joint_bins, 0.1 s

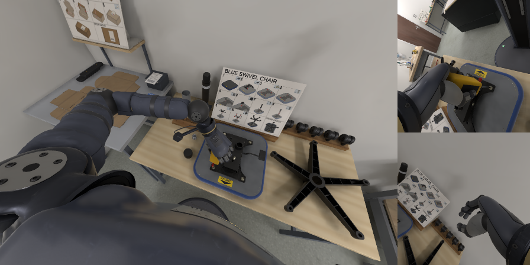R joints 65 86 -35 110 94 -62 6, 509 -385 533, 32 11 -94, 88 32 34, 17, tips 15 31 124, 23 62 125, 6 63 125, -10 40 66, -21 39 60. L joints 64 42 -84 121 87 -58 -57, 356 33 212, 22 -10 -97, 56 83 4, 32, tips 30 -24 123, 19 -75 126, 4 -68 125, -12 -61 120, -28 -67 109. Torso joints 728. Base. Head 21 57. Camera 115 25 727, 51 20 -84, 36 -93 0

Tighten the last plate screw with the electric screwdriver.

128 128 128 128 128 128 128 45 128 128 128 128 128 128 128 128 128 128 128 128 128 128 128 129 128 129 129 128 127 129 44 128 128 128 128 128 128 128 128 128 128 128 128 128 128 128 128 128 128 128 128 128
